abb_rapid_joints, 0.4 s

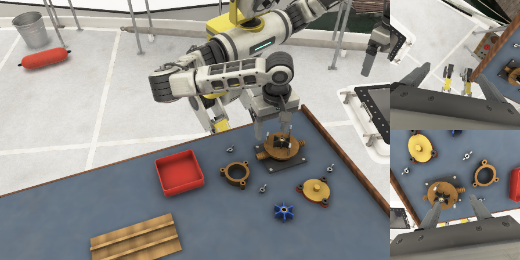R joints 125 50 -101 97 -66 103 -116, 423 -244 971, 0 0 -100, -28 -96 0, 66. L joints 138 22 -117 74 -47 98 -136, 459 131 1041, 0 0 -100, 0 -100 0, 110. Torso joints 238. Base. Camera 857 -721 1642, -61 34 -72, 55 83 -8
T_ROB_R: MoveAbsJ [125.1,49.8,-101.3,96.8,-65.9,103.2,-116.1], vmax, fine, tool0;
T_ROB_R: g_MoveTo 65.7;
T_ROB_L: MoveAbsJ [138.3,22.1,-117.1,73.8,-46.7,98.1,-136.0], vmax, fine, tool0;
T_ROB_L: g_MoveTo 110.0;
Set_torso [237.6];
Set_base [0.0,0.0,0.0];

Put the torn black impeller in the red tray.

T_ROB_R: MoveAbsJ [121.5,44.8,-101.9,99.6,-66.4,96.9,-109.8], vmax, fine, tool0;
T_ROB_L: MoveAbsJ [138.2,22.1,-117.1,73.8,-46.8,98.1,-136.0], vmax, fine, tool0;
Set_base [-0.1,0.0,0.0];
